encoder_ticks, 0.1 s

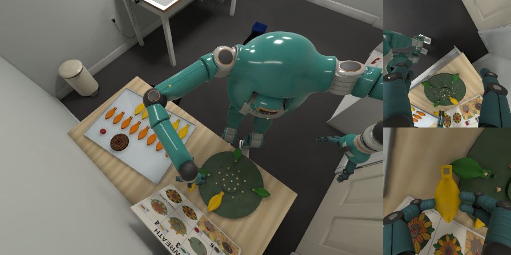R joints 89 67 -79 93 -90 76 124, 524 -270 834, 0 0 -100, -20 98 0, 40, tips 0 -29 129, 12 28 130, -12 28 130. L joints 119 86 -75 128 -64 93 90, 359 223 1059, 0 1 -100, 93 36 0, 126, tips 0 75 145, 12 -74 147, -12 -74 147. Torso joints 440. Base. Camera 640 -198 1711, -40 -14 -90, -24 97 -5
3063,2816,1154,3108,1020,2913,3463,40,0,-29,129,12,28,130,-12,28,130,3405,3026,1193,3500,1320,3104,3075,126,0,75,145,12,-74,147,-12,-74,147,440,0,0,2048

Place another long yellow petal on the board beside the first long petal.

3115,2690,1137,3019,1021,2933,3476,25,0,-25,128,12,25,130,-12,26,130,3409,3028,1196,3500,1323,3107,3075,126,0,75,145,12,-74,147,-12,-74,147,439,0,0,2048
